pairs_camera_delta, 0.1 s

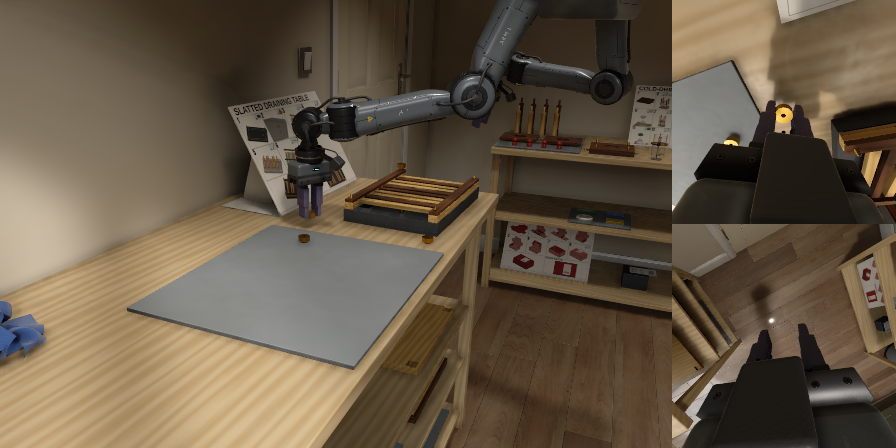R 496 -353 2037, -12 78 62, 67 -40 63, 40. L -62 -31 1410, -1 94 33, 80 -19 57, 25. Base. Camera 469, 0 -95 -32

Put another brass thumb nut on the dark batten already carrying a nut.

R: position x=+0 y=+0 z=+0 | L: position x=+3 y=-38 z=-12 rotation rx=+0.0 ry=+0.0 rz=-0.1 grip=-24 | base forward=+0 left=+0 turn_left=+0.0
